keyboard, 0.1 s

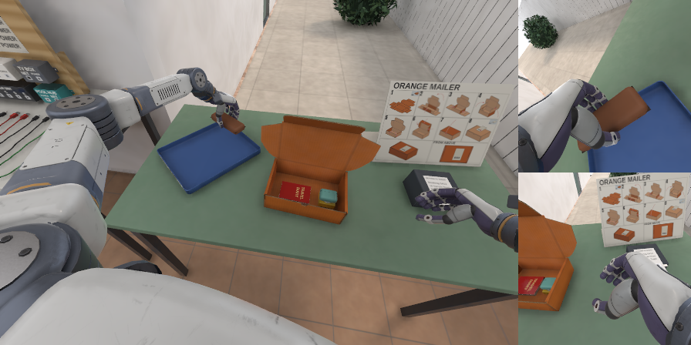R 414 467 266, -57 77 29, 46 0 89, 39, tips 15 20 124, 21 74 125, 4 74 125, -12 75 122, -27 77 109. L -119 510 686, 0 100 0, -72 0 -69, 50, tips 16 -10 125, 21 -74 125, 4 -74 125, -13 -73 122, -28 -73 109. Base. Head 24 51. Camera 1409, 0 77 63, 100 0 0

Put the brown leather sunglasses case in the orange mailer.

L> d2 s22 q2 x15 little 0 1 0
